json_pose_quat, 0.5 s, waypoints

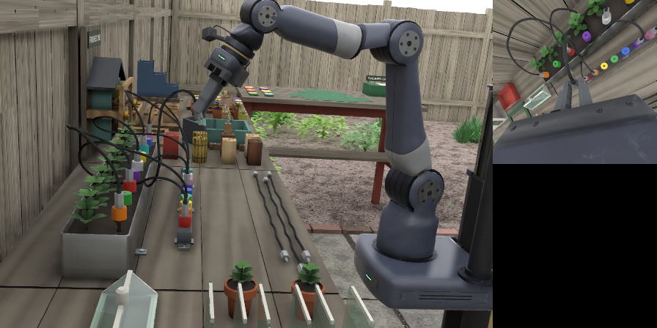R 603 139 285, 50 7 -86, -32 -91 -26, 15. Base. Camera 626 1259 472, -11 -96 -26, -99 9 7
{"arm": {"position": [0.603, 0.139, 0.285], "rotation": [0.088, -0.946, 0.192, -0.245], "gripper": 0.015}, "base": [0.000, 0.000, 0.000]}

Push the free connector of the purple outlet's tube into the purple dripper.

{"arm": {"position": [0.706, 0.070, 0.265], "rotation": [0.016, -0.929, 0.017, -0.369], "gripper": 0.000}}
